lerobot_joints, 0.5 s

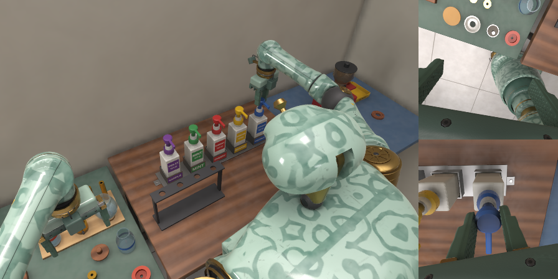R joints 85 46 -62 57 115 -123 44, 592 -435 212, 1 0 -100, 10 -99 0, 30. L joints 116 73 -88 120 152 -130 96, 387 340 329, 0 0 -100, -1 -100 0, 110. Torso joints 305. Base. Camera -65 345 993, 55 -44 -71, -61 -79 2
{"right_j1.pos": 84.6, "right_j2.pos": 45.8, "right_j3.pos": -62.1, "right_j4.pos": 57.3, "right_j5.pos": 114.7, "right_j6.pos": -123.0, "right_j7.pos": 44.4, "right_grip.pos": 27, "left_j1.pos": 116.4, "left_j2.pos": 73.1, "left_j3.pos": -88.0, "left_j4.pos": 120.5, "left_j5.pos": 152.0, "left_j6.pos": -130.4, "left_j7.pos": 96.1, "left_grip.pos": 100, "t1.pos": 305.2, "forward.pos": 0.0, "left.pos": 0.0, "turn_left.pos": 0.0}

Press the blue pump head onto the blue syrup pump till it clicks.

{"right_j1.pos": 83.0, "right_j2.pos": 45.1, "right_j3.pos": -61.9, "right_j4.pos": 56.0, "right_j5.pos": 112.9, "right_j6.pos": -120.7, "right_j7.pos": 42.4, "right_grip.pos": 20, "left_j1.pos": 116.5, "left_j2.pos": 72.6, "left_j3.pos": -88.1, "left_j4.pos": 120.0, "left_j5.pos": 152.2, "left_j6.pos": -130.6, "left_j7.pos": 96.3, "left_grip.pos": 100, "t1.pos": 304.2, "forward.pos": 0.0, "left.pos": 0.0, "turn_left.pos": 0.0}
